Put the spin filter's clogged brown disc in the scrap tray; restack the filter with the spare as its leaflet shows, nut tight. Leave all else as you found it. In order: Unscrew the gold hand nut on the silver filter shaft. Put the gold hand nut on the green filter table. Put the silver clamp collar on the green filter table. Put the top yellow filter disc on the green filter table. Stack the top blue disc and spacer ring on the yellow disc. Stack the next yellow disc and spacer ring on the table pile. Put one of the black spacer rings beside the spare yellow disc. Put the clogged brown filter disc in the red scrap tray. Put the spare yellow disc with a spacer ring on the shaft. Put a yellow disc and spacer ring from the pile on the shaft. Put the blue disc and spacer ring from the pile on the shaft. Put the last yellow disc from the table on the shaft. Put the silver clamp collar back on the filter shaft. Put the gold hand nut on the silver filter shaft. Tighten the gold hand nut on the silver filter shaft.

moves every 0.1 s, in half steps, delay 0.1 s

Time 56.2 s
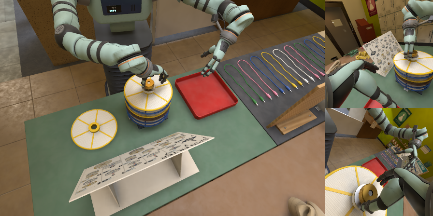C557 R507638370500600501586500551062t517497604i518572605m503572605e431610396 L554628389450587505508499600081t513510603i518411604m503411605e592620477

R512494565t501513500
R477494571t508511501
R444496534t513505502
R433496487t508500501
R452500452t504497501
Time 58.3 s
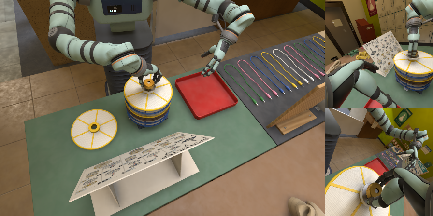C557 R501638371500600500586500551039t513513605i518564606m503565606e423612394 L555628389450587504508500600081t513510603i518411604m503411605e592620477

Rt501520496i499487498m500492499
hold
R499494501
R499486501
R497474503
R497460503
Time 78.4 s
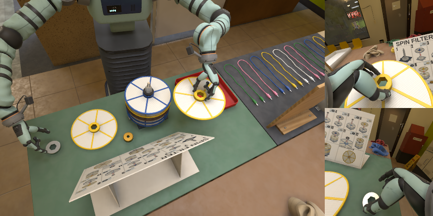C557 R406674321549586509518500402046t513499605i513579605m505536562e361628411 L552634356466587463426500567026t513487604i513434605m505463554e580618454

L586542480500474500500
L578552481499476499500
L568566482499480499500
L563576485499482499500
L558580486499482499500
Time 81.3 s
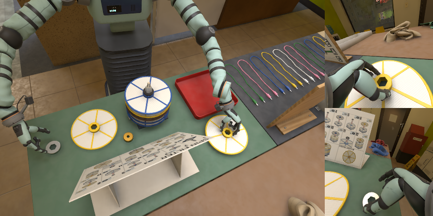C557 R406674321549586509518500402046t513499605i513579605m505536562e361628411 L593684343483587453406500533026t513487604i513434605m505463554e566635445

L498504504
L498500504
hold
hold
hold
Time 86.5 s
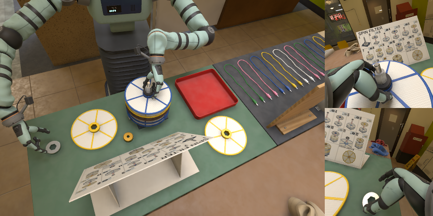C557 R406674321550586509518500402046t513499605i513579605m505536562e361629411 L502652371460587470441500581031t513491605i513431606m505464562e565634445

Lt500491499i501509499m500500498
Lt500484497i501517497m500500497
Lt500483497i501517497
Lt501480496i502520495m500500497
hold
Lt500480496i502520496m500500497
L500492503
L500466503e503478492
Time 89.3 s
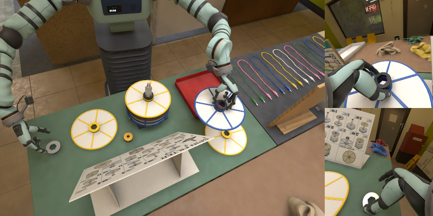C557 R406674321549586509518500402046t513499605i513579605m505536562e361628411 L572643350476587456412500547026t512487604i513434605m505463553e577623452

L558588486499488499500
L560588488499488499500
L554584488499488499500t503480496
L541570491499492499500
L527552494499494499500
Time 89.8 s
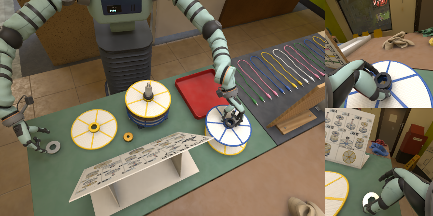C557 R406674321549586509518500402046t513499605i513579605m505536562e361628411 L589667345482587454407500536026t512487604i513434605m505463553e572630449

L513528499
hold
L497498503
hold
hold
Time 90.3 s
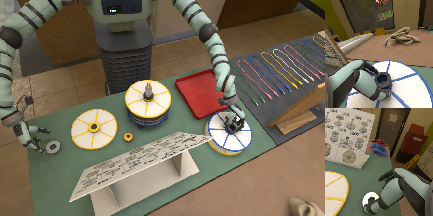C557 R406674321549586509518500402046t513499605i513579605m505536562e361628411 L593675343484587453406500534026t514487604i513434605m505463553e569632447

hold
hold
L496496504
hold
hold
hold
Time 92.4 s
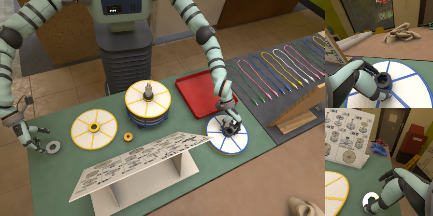C557 R406674321549586509518500402046t513499605i513579605m505536562e361628411 L593682343484587453406501534031t513490605i512432606m505463553e566635446

Lt500506500i500495500m500500501
L498492504t500507500i500492500m500501505
L497470506i500494500m500500505
L491448508500502500500m500500505e520482506
L464438517501508501500m500500505e532486522
L438440528501514501500t499500500e536496535
L421450536500518500500m500500503e531502536
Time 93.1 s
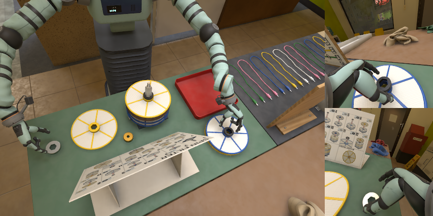C557 R406674321550586509518500402046t513499605i513579605m505536562e361629411 L589673345483587453407500536041t513497605i512424606m505463559e571632449

L411460540500520500500e523504530
L407466538501520501500e516504526
L407468538500520503500e511502517
L408466540501522501500e509498513
L407466538501522501500
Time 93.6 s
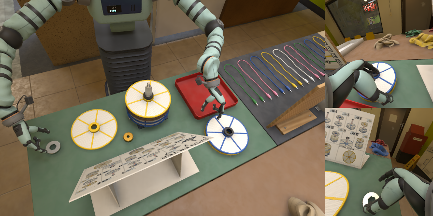C557 R406674321550586509518500402046t513499605i513579605m505536562e361629411 L566663355475587456414501551040t512497605i512424606m505463562e578633458

L407466538501520501500
L407466538501520501500
L407468538503522503500
L407468538503522503500
L407470538501522501500
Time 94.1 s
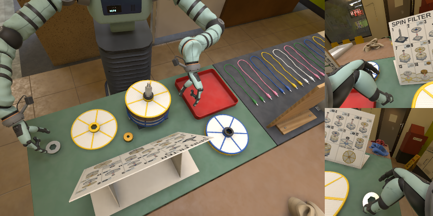C557 R406674321550586509518500402046t513499605i513579605m505536562e361629411 L540654366467587463426501567040t512497605i512424606m505463562e579633459

L405474539501522501500
L404486535501520501500e480500472
L406500525500518500500e471506467
L418522503500512500500
L433538484500506503500
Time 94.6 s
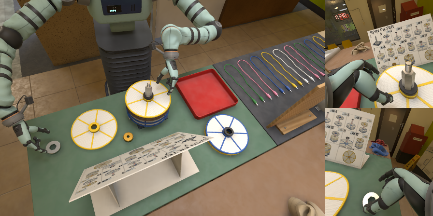C557 R406674321549586509518500402046t513499605i513579605m505536562e361629411 L514650376461587470440501580040t512497605i512424606m505463562e574633452

L451538477
L468530481500502500500
L483516491
hold
L503498503
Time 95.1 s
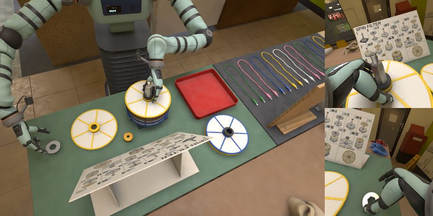C557 R406674321550586509518500402046t513499605i513579605m505536562e361629411 L502659371460587472442500582040t512497605i512424606m505463562e564639446

hold
L501498501
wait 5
L503496503
hold
L503498503
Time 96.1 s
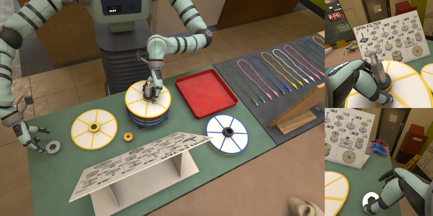C557 R406674321550586509518500402046t513499605i513579605m505536562e361629411 L501659371460587471442500582040t512497605i512424606m505463562e564639447

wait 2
Rt500502500i500498500 Lt500499500i500502500
Rt500505500i500496500 Lt500493500i500507500
Ri500496500 Lt500490500i500511500
Rt500501500i500499500 Lt500490500i500511500
Rt500505500i500494500m500500499 Lt500492500i500504500
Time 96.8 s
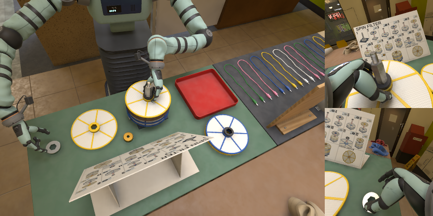C557 R406674321550586509518500402041t513503605i513576605m505536562e361629411 L502659371460587471442500582033t513492605i512431606m505463562e565639447

R505494506t500501500i500499500m500501500 Lt500501500i501503500
R525490515500498500500t500505500i500495500 Lt500493499i501511498m500500498
R549484528500494500500t500499500i500501500m500500501 Lt501486498i502518497m500500497
R571478540500492500500t500499500 Lt501483497i502518496
R586474548500490500500 Lt501480496i502521495m500500497
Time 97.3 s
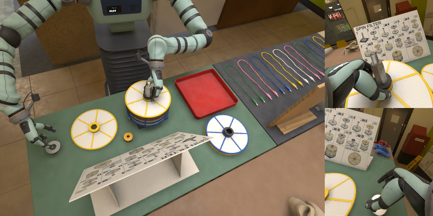C557 R412672324549587510520500402036t513506605i513572606m505537562e360628412 L502659371460587471442500582027t513489605i513435605m505463561e565639447

R592470551500488500500
R593470550501488499500i500501500 L500494503m500500497
R593472550501488499500 L500472503
R593472552500488500500 L501444504t500487498i502515497m500500497
R590472552500488500500 L501418504t501489499i502513498
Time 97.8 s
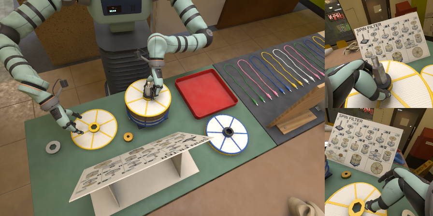C557 R439665338548587516531500405038t513505605i513574606m505537563e361625410 L502656371460587471442500582026t513488604i512435605m505463556e564638446

R592472551500488500500 L500400503t500492499i501510499m500500498
R592472551500490500500 L500394503i501510499m500500498
R592472551500490500500 L506394503t500489499i501512499m500499498
R592474551500488500500 L527406497500496500500t501487499i502514498
R592474551501488499500 L553426489500492500500t501484498i502516497
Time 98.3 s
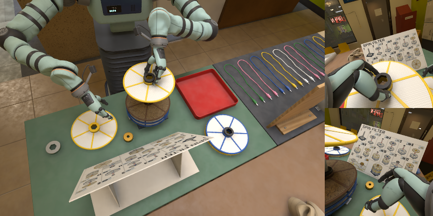C557 R462659350546587520540500408038t513505605i513574606m505537563e370624403 L502632371460587471442500582028t512489604i512435605m505463553e565623440

R592472551501488499500 L577458480499490501500t501482497i502518496
R589474548500490500500 L593486476499488501500t502480497i502519496
R572480539500492500500 L598496476500486500500t502479496i502520495
R550482530500494500500 L598496476500486500500
R525488518499496499500 L596496476499486499500
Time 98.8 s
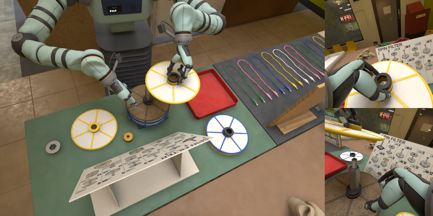C557 R488653363543587525549501413038t513505605i513574606m505536563e386624397 L526622364462587467433499574027t512489605i512436605m505462553e572617444

R507494507 L596496476499486499500
L596498476499486499500
L593506476499486499500
L588522477499486499500
L583542480500488500500
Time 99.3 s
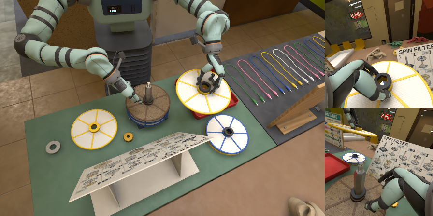C557 R490652364543586525550500414038t513505605i513574606m505536563e388624396 L553624355467587462424500565027t513489605i511436605m505462553e577618450

L573560481500488500500
L564572484499490499500
L560576485499492499500
L558576486499490499500
L558576486499490499500
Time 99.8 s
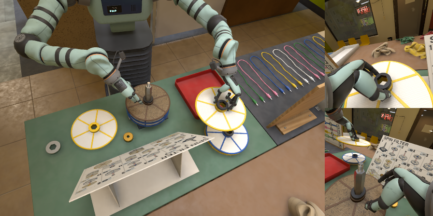C557 R490652364543586525550500414038t513505605i513574606m505536563e388624396 L573642349471587460418499558027t513489605i511436605m505462553e577624452

L558576486499492499500t501480496
L557578485499492499500
L554574485499490499500
L543558490499492499500
L530540494499494499500
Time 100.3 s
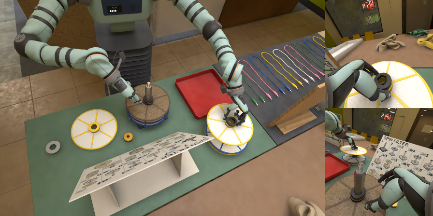C557 R490652364543587525550500414038t513505605i513574606m505536563e388624396 L589662345474587458414499552027t512489604i511436605m505462553e573630450

L514520498
L500504500
hold
L497496503
hold
hold
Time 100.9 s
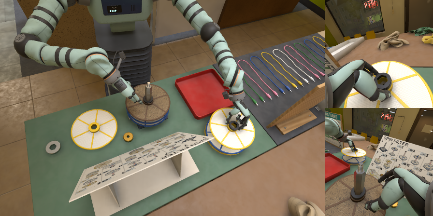C557 R490652364543586525550500414038t513505605i513574606m505536563e388624396 L594668343475587457413500549027t512489604i511436605m505462553e571631448

hold
hold
L494494503
R496498501 L493494504
L494494503
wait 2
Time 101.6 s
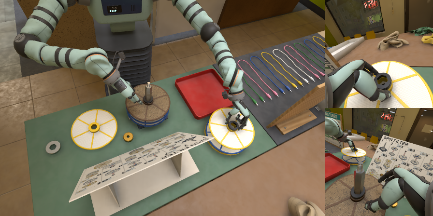C557 R490653364543586525550500414038t513505605i513574606m505537563e388624396 L593668343476587457413500549027t512489604i511436605m505462553e571631448

R511510512 L500510503t500480497i504520496
R523524519 L500524503
R532532522 L500526503
R535534522 L500522503
R532532522 L500514503
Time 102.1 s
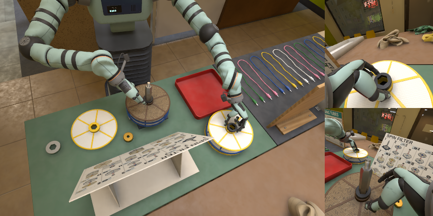C557 R494658367543587525550500414038t513505605i513574606m505536563e392627396 L593673343475587457413500549027t511489604i514436606m505462553e569633448

R525526521500500500500 L498504504t504479496
R514514515
hold
R499498501
hold
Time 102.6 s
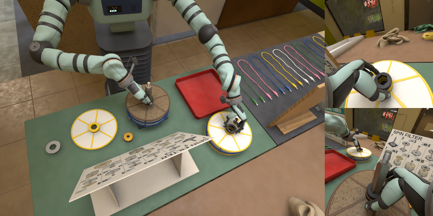C557 R500664371543587525550500414038t513505605i513574606m505536563e397632397 L594676343475587457413500549027t512489604i514436606m505462553e569634447

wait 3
Rt500505500i500495500 Lt502490499i500510498
R499496501500498500500t500510500i500490500 Lt499500500i500501500
Rt500511500i500489500 Lt500501500i500499500
R500498503500502500500t500501500i500497500 Lt500501500i501499500
Rt500503499i500495499m500500499 L497496503t500502500i500498500
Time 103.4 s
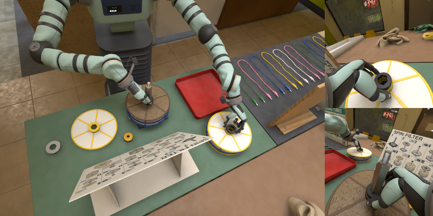C557 R500664370543587526551500414027t513512605i513566606m505536563e397631397 L594676343475587457413500549030t512491604i514434606m505462553e569634447

Rt501510498i501489498m500500497 Lt500502500i500498500
R497496503t501518497i502482496 Lt500508500i499491500m500501504
Rm500500497 L497492503t500509500m500502506
Rt501518497i502480496m500500497 L496470504t501508500m500502506
L487446507500502500500t501501500m500500505
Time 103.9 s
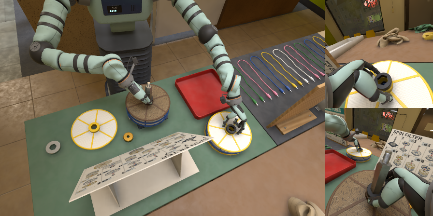C557 R501664370543587525550500414024t513514604i513565605m505537560e397632397 L594676343475587457413500549037t512495605i514428606m505463555e569633447

Rm500500497 L460444516500514500500t501498500m500499504e525490521
R497492503 L431452526500524500500t500497500e531498534
R497470503 L413466533500530500500
R499442501i502480495m500500498 L403478534501534501500m500500501
R497416503 L401484535501536501500
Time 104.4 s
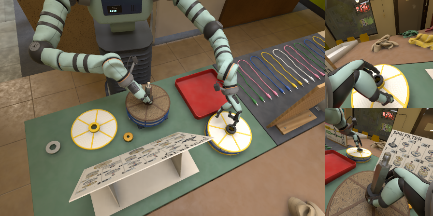C557 R501661370543587525550500414023t513515604i513565605m505537556e397630396 L580664348470587461422501562041t513497605i513424606m505463562e576633455

R497396503 L401484535500536503500
R499392501m500501498 L401484535500534503500
R493394501500498500500 L400484534501534501500
R472410491 L400484534501536501500
R450434479500496500500 L401484532501536501500
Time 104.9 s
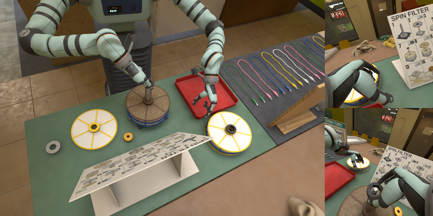C557 R500635370543587525551500414024t513514605i512564605m505537553e397614393 L554660358459587472445501584041t513497605i513424606m505463562e579635461

R429478468500494500500 L400486531501536501500
R416520463500494500500 L400484531501534501500
R416548463501494499500 L399484532501534501500
R423560465500496500500 L404484532501534501500
R429568468500496500500 L424486527500528503500
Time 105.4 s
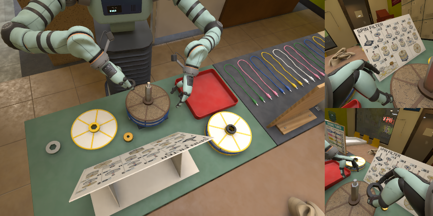C557 R481633362542586528555500416024t513514605i512564605m505538553e383614396 L527657367452587487475500597041t513497605i513424606m505463562e578636459

R433574472500496500500 L444490519499520501500
R436574473500496500500 L469494510500512500500
R434574471500496503500 L490496504
R434574471500496503500
R436574473500496500500
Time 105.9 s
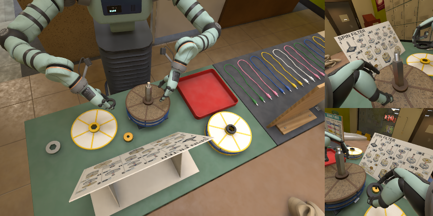C557 R464652354541586529558500418024t513514605i512564605m505538553e371625403 L514655372451587495490500600041t513497605i513424606m505463562e576636456

R436572473500496500500
R437570474499496501500
R451556480499496501500
R465540486
R480520494
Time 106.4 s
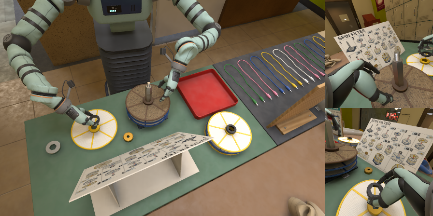C557 R445674346539587531561500421024t513514605i512564605m505538553e368635409 L514655372451587495490500600041t513497605i513424606m505463562e576636456

R494504500
R501498501500500500500
R501496501
hold
R500496503
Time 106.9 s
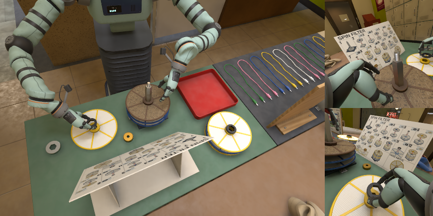C557 R442677345539587531561500421024t513514605i512564605m505538553e368636409 L514655372451587495490500600041t513497605i513424606m505463562e576636456

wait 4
R503496503 L503498503
hold
hold
hold
R501512501 L484510501
R503526503 L469524499
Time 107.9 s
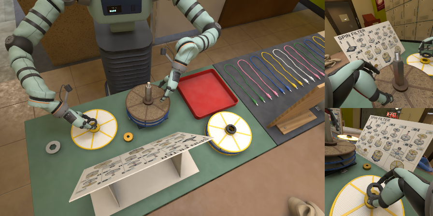C557 R443677345539587531561500421024t513514605i512564605m505538553e368636409 L514655372451587495490500600041t513497605i513424606m505463562e576636457

R503528503 L462532497
R501524501t501519496 L459534497
R501516501 L462530497
R500506503 L467526500
L483514502
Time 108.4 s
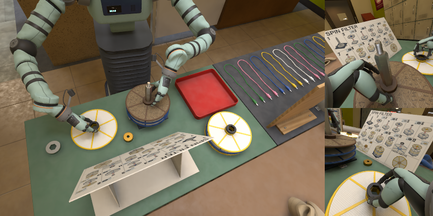C557 R443684345539586531562500421024t513514605i512564605m505538553e371640410 L504664371451587495490500600041t513497605i513424606m505463562e569642454

R500496503 L494502503
L500498503
hold
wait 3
Rt500510499i501490499 L500498503t500495500i500504500
Rt500501500i500499500 Lt500490500i500509500
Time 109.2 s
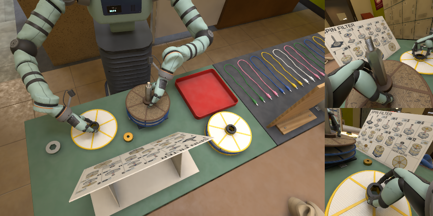C557 R443685345539587531561500421024t513514605i512564605m505538553e371640410 L502666371451587495490500600041t513497605i513424606m505463562e568644453

Rt500499500i500501500 Lt500489500i500510500
Rt500499500i500501500 Lt499490500i499509500
Rt500498500i500502500 Lt500496500i500504500m500500499
Rt500498500i500502500 Lt500490499i501511499m500500497
Rt500491500i500509500m500499503 Lt501485497i502517497
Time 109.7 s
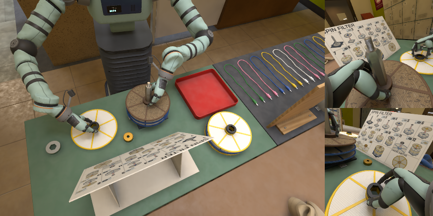C557 R443685345539587531561500421028t512511605i512567605m505538553e371640410 L502666371451587495490500600028t513488605i513432606m505463562e568644453

R500498503m500499506 Li501516497m500500497
R500506503m500499506 Lt500481496i501521495m500500497
R497512503m500500505 Lt500480496
R497508503m500500504 Lm500500497
L500494503i502520496
